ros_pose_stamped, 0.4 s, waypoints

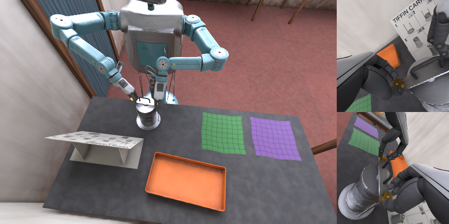R 482 -63 240, 1 10 -100, 59 80 8, 27, tips 15 25 124, 21 67 126, 4 67 125. L 497 82 238, -2 -10 -99, -99 -11 3, 25, tips 16 -27 124, 22 -66 125, 4 -68 126. Base. Camera 988 185 965, -51 -4 -86, -10 99 2
right_pose: {position: {x: 0.4816, y: -0.0629, z: 0.2396}, orientation: {x: -0.309, y: -0.950, z: -0.047, w: 0.010}}
right_gripper: {position: 0.0266}
right_thumb: {thumb_x: 0.0150, thumb_y: 0.0254, thumb_z: 0.1242}
right_index: {index_x: 0.0207, index_y: 0.0674, index_z: 0.1255}
right_middle: {middle_x: 0.0040, middle_y: 0.0666, middle_z: 0.1250}
left_pose: {position: {x: 0.4966, y: 0.0821, z: 0.2384}, orientation: {x: 0.743, y: -0.667, z: 0.028, w: 0.044}}
left_gripper: {position: 0.0245}
left_thumb: {thumb_x: 0.0155, thumb_y: -0.0273, thumb_z: 0.1244}
left_index: {index_x: 0.0215, index_y: -0.0661, index_z: 0.1254}
left_middle: {middle_x: 0.0041, middle_y: -0.0676, middle_z: 0.1255}
base: {forward: 0.0000, left: 0.0000, turn_left: 0.000}

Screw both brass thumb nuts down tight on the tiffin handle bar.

right_pose: {position: {x: 0.4796, y: -0.0637, z: 0.2334}, orientation: {x: -0.310, y: -0.949, z: -0.049, w: 0.014}}
right_gripper: {position: 0.0123}
right_thumb: {thumb_x: 0.0158, thumb_y: 0.0362, thumb_z: 0.1218}
right_index: {index_x: 0.0207, index_y: 0.0592, index_z: 0.1236}
right_middle: {middle_x: 0.0040, middle_y: 0.0606, middle_z: 0.1240}
left_pose: {position: {x: 0.4965, y: 0.0808, z: 0.2326}, orientation: {x: 0.743, y: -0.668, z: 0.028, w: 0.044}}
left_gripper: {position: 0.0050}
left_thumb: {thumb_x: 0.0157, thumb_y: -0.0373, thumb_z: 0.1222}
left_index: {index_x: 0.0205, index_y: -0.0573, index_z: 0.1236}
left_middle: {middle_x: 0.0041, middle_y: -0.0635, middle_z: 0.1242}
base: {forward: 0.0001, left: 0.0000, turn_left: 0.000}
